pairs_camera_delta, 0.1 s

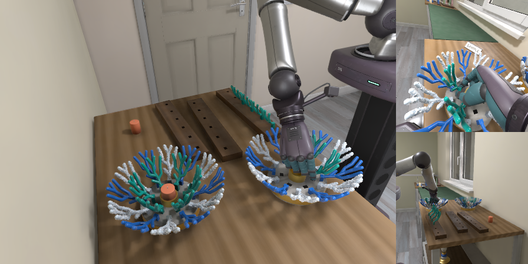R 288 106 636, 41 83 39, -30 52 -80, 0, tips 17 36 124, 16 55 126, 7 45 63, -10 43 56, -22 42 51. Base. Camera 508, -6 -82 -57

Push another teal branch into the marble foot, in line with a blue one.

position x=+0 y=+1 z=+4 rotation rx=+0.6 ry=-0.1 rz=-0.1 thumb thumb_x=+0 thumb_y=+22 thumb_z=-8 index index_x=+4 index_y=-23 index_z=-11 middle middle_x=+0 middle_y=+0 middle_z=+0 ring ring_x=+0 ring_y=-1 ring_z=+0 little little_x=+1 little_y=+0 little_z=+0 | base forward=+0 left=+0 turn_left=+0.0
